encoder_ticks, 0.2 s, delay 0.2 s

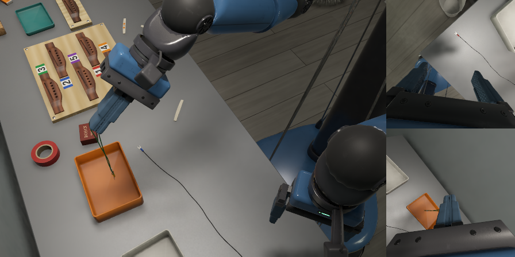R joints 4 12 107 -10 -69 130, 656 -286 1089, 75 -20 -63, 40 -62 67, 0. L joints -19 21 88 0 -109 -141, 535 55 976, 1 -1 -100, 33 -94 1, 94. Torso joints 788. Base. Camera 813 39 1557, -43 -36 -83, -64 76 1
2088,2190,3264,1938,1259,3532,0,1827,2292,3050,2049,813,440,94,788,0,0,2048

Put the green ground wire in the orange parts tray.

2080,2183,3254,1932,1273,3544,4,1827,2292,3050,2049,813,440,94,788,0,0,2048
